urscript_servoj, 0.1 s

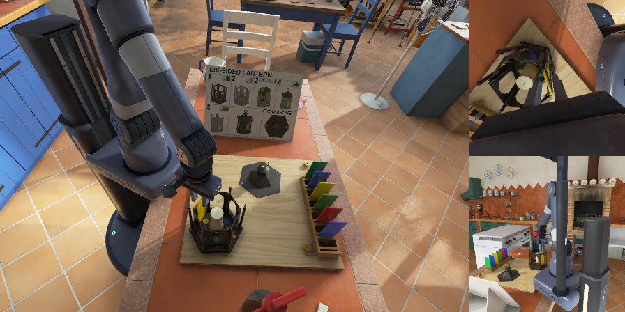R joints 17 14 120 1 46 -107, 327 -79 169, 0 1 -100, -100 1 0, 24. Torso joints 483. Base. Camera 521 -353 748, -24 61 -75, 89 45 8
servoj([0.2960, 0.2490, 2.0973, 0.0142, 0.8001, -1.8666])
rq_move(199)
set_torso([0.483])
set_base([0.000, 0.000, 0.0000])

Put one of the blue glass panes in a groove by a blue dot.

servoj([0.2947, 0.2335, 2.0910, 0.0137, 0.8214, -1.8648])
set_base([0.000, 0.000, 0.0001])
